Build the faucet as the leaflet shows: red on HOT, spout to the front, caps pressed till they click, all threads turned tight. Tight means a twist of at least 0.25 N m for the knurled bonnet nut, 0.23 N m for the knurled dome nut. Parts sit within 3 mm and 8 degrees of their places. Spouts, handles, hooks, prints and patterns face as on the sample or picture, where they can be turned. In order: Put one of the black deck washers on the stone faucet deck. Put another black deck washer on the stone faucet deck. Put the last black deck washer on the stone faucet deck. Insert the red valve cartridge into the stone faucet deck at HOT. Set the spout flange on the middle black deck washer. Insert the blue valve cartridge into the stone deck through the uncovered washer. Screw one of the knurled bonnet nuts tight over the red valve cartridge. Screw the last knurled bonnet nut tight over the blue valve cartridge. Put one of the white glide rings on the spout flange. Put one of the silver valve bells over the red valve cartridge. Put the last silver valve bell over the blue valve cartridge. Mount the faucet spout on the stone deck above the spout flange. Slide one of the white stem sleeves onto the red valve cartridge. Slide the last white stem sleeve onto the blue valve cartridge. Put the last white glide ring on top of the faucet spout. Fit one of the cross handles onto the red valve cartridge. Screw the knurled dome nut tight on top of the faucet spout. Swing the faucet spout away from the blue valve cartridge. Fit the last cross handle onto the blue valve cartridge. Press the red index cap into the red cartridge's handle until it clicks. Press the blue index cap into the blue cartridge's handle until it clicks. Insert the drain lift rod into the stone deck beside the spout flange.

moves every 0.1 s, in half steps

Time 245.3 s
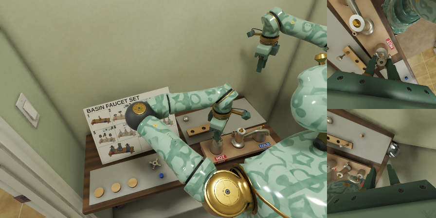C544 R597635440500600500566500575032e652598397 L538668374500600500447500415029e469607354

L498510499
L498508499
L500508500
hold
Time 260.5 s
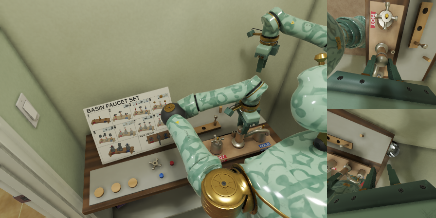C544 R597635440500600500566500575032e652598397 L564667380500600500499500600032e494629373

L500504497500604500500
L500504500500604500500
L500504500500606500500e494480498
L500504500500606500500
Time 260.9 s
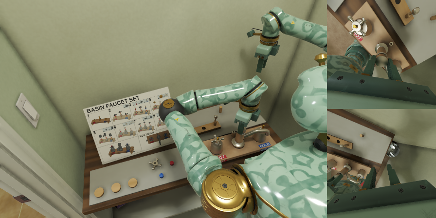C544 R597635440500600500566500575032e652598397 L564667380500600500569500572032e492623372

L500502500500606500500
L500502500500606500500
L500502500500606500500
L500502500500606500500
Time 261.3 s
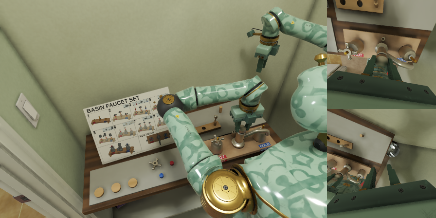C544 R597635440500600500566500575032e652598397 L564667380500600500600500503032e492617371

L500502500500604500500
L502502501500606500500
L502502501500606500500
L503502500500606500500
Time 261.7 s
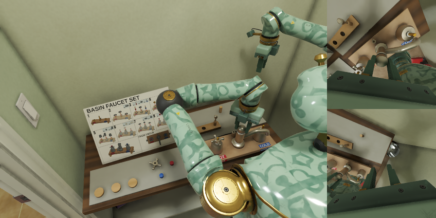C544 R597635440501600500566500575032e652598397 L563667380500600500573500431032e492611370

L503502500500604500500e500486497
L503502500500604500500
L503502500501606498500
L503502500500606500500
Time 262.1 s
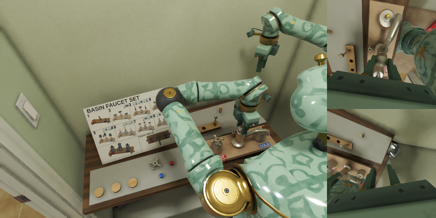C544 R597635440501600500566500575032e652598397 L563667380500600500503500400032e492608369

L503502500500606500500
L503502500500606500500
L503502500500606500500
L503502500500606500500
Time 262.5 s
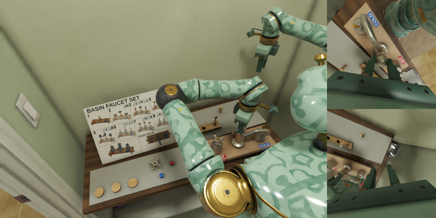C544 R597635440501600500566500575032e652598397 L563667380500600500439500421032e493604368

L503502500500604500500
L503502500500604500500
L501502498500606500500
L501502498500606500500
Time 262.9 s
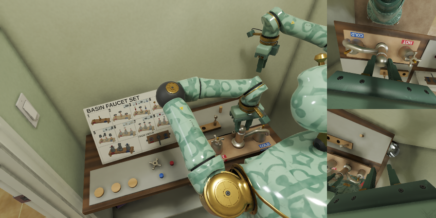C544 R597635440500600500566500575032e652598397 L564667380500600500400500496032e493601367

L501502498500604500500
L501502498500598500500
L501502498500562500500
L501502498500524500500
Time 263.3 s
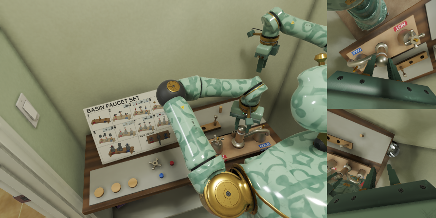C544 R597635440500600500566500575032e652598397 L564667380500600500413500549032e494599367

hold
hold
L501502498500500500511
hold
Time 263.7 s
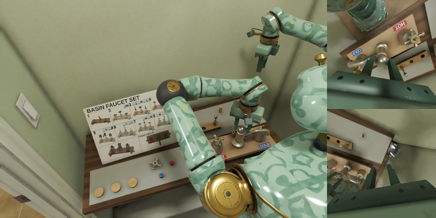C544 R597635440500600500566500575032e652598397 L564668380500600500414500551043e494599367

hold
hold
L500498500500492500500
L500498500500454500500e496514505
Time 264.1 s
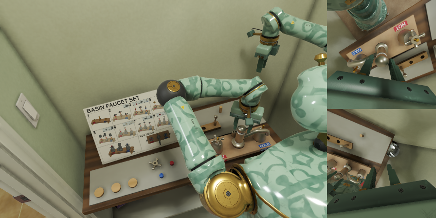C544 R597635440500600500566500575032e652598397 L564668380500600500411500545043e494599367

L501498498500416500500
L500500497500396500500
L498500499500394500500
L498500499500394500500
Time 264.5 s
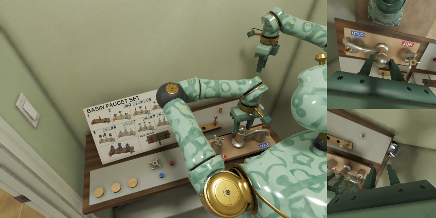C544 R597635440500600500566500575032e652598397 L564668380500600500404500471043e493602368

L501500498500394500500
L501498498500394500500
L500498500500392500500
L498500499500392500500
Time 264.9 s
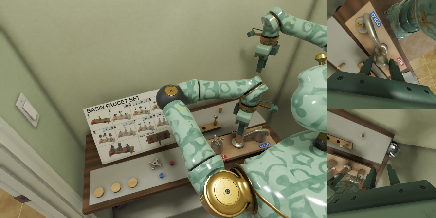C544 R597635440500600500566500575032e652598397 L564668380500600500454500411043e493605369

L500500497500392500500
L501498498500394500500
L500498500500394500500
L500498500502392501500
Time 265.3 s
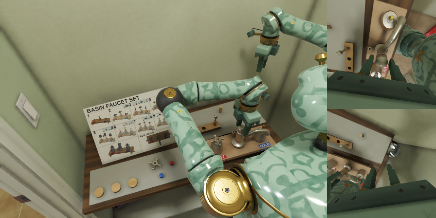C544 R597635440500600500566500575032e652598397 L564667380500600500532500405043e492608369

L500500500502394501500
L500500497500394500500
L500498497500394500500
L500500497500394500500e500528506
